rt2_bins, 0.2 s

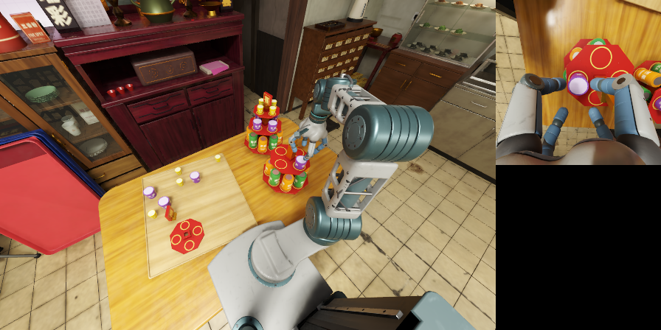R 315 -348 1020, 0 0 -100, 79 -62 0, 65, tips 0 -42 157, 42 0 157, 0 42 158, -41 0 158. Base. Camera 6 124 1545, 54 -32 -78, -51 -86 0

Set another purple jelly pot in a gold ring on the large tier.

0 129 131 161 127 127 125 151 128 128 128 128 128 128 128 128 128 128 128 128 128 128 128
